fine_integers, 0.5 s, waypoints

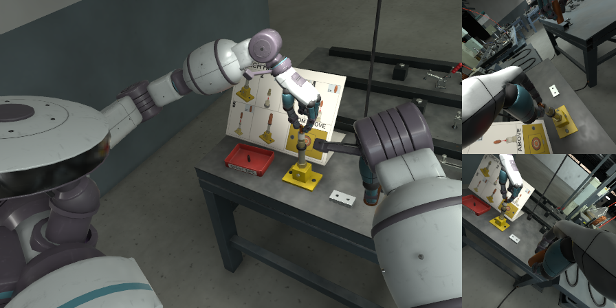R 664 -223 300, 0 0 -100, 90 44 0, 20, tips 22 38 153, 30 81 155, 6 75 155. L 793 111 220, 0 1 -100, -32 95 1, 0, tips 20 -44 152, 24 -74 154, 9 -55 80. Camera 199 -498 849, 38 67 -64, 80 -59 -14
66370,-22345,30021,16618,26631,-24,1953,2166,3760,15316,2985,8056,15465,574,7451,15456,79262,11121,22020,5148,-30957,-91,39,2024,-4357,15235,2430,-7398,15411,900,-5475,7975

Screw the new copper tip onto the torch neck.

66329,-22355,30087,16615,26622,-29,407,2377,4963,15012,2920,7054,15196,606,7298,15367,79015,11137,21997,18896,-25042,-39,462,2066,-4054,15264,2357,-7565,15500,850,-5432,9226
